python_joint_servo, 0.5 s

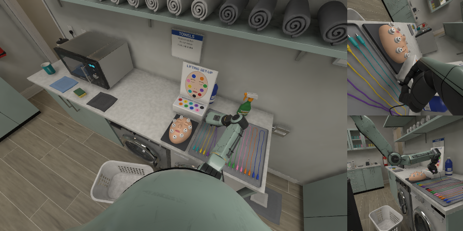R joints 31 26 71 44 -81 -110, 683 -190 95, 44 -13 -89, 35 94 4, 0, tips 23 43 128, 25 66 131, 8 54 76, -14 52 68. Torso joints 837. Base. Camera 104 8 909, 60 7 -80, 11 -99 0
arm.servo_j([0.535, 0.448, 1.239, 0.763, -1.407, -1.921])
arm.gripper.move(0.000)
arm.move_thumb(0.023, 0.043, 0.128)
arm.move_index(0.025, 0.066, 0.131)
arm.move_middle(0.008, 0.054, 0.076)
arm.move_ring(-0.014, 0.052, 0.068)
torso.move(0.837)
base.move(0.000, 0.000, 0.000)

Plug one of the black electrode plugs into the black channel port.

arm.servo_j([0.404, 0.522, 1.105, 0.838, -1.056, -2.080])
arm.move_thumb(0.026, 0.064, 0.117)
arm.move_index(0.030, 0.045, 0.117)
arm.move_ring(-0.014, 0.051, 0.068)
